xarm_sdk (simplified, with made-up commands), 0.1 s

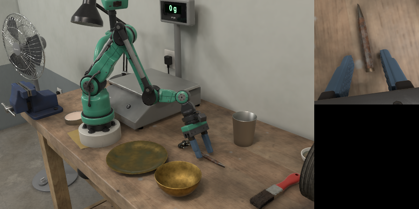R 358 -116 19, 35 -36 -87, -72 -70 0, 36. Camera 346 -1017 571, -12 91 -40, 99 11 -5
arm.set_servo_cartesian([358.0, -115.5, 19.1, 180.0, -30.1, -45.8])
arm.set_gripper_position(403)

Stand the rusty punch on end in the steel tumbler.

arm.set_servo_cartesian([358.4, -116.5, 16.1, 180.0, -30.1, -45.8])
